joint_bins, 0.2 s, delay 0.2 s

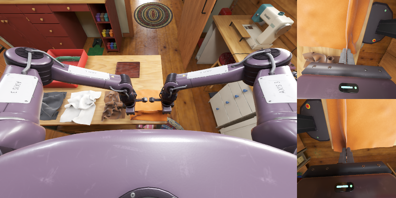R joints 81 27 -120 102 -58 -14 71, 363 -104 75, 0 0 -100, 100 3 0, 3. L joints 82 27 -122 103 -57 -14 76, 357 105 75, 0 0 -100, -100 -4 0, 3. Torso joints 854. Base. Head 0 63. Camera 96 0 748, 46 0 -89, 0 -100 0

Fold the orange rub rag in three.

124 124 127 116 132 131 121 7 124 125 127 116 132 130 121 8 128 128 128 128 128 128
